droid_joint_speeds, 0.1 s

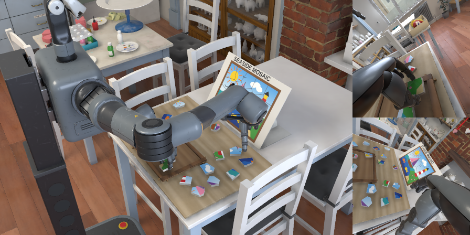R joints 29 100 -33 110 121 -51 -38, 522 -363 1016, 0 0 -100, 62 78 0, 96, tips 17 -13 122, 29 106 123, 6 107 125, -18 107 121. L joints 24 32 -79 117 15 -46 22, 322 -115 786, 1 -12 -99, -35 93 -11, 22, tips 16 -19 123, 26 -71 125, 6 -44 67, -13 -41 59. Torso joints 680. Base. Camera -150 -1223 1903, 35 73 -59, 88 -47 -6

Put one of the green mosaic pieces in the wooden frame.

[0.00, 0.00, 0.00, 0.00, -0.01, 0.00, 0.01, 0.00, 0.000, 0.000, 0.000, 0.000, 0.000, 0.000, 0.000, 0.000, 0.000, 0.000, 0.000, 0.000, -0.12, -0.02, 0.02, -0.02, -0.19, 0.00, 0.06, 0.92, 0.000, 0.000, 0.000, 0.000, 0.000, 0.000, 0.000, 0.000, 0.000, 0.000, 0.000, 0.000, -0.001, 0.000, 0.000, 0.00]
